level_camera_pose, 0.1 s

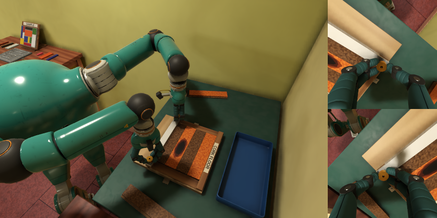R -76 548 349, -1 100 -1, 91 2 41, 15, tips 0 -16 145, 12 16 146, -12 15 146. L 34 548 556, 0 100 0, -7 0 100, 15, tips 0 17 145, 12 -15 146, -12 -15 146. Base. Camera 585, -3 68 74, 100 5 0
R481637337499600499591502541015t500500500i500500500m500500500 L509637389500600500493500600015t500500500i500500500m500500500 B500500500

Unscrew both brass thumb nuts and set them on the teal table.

R481637337499600500559501581000t500505498i500496499m500498499 L508637389500600500445500584001t500494498i500504499m500502499
